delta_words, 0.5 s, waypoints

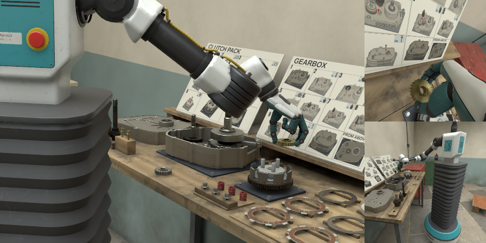R 314 416 1555, 1 100 1, 97 0 -25, 46, tips 15 15 125, 24 76 125, 6 76 125, -10 42 57, -22 42 51. Base. Camera 534, 1 23 97, 100 -3 0

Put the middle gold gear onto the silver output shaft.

R left 86 up 69 away 62 ccw 23 close 15t501520497i499490499m500490498r499501499l501499501 B500500500
